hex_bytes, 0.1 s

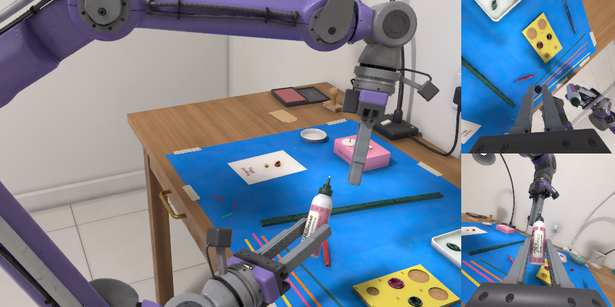R 118 457 629, 71 -13 69, 65 -23 -72, 29. L 199 428 736, -16 94 -30, -17 -32 -93, 15. Camera 1339, 0 47 88, 100 0 0

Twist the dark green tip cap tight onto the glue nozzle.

8007FF800800800800B307A28AF74474F7C67F0D4A
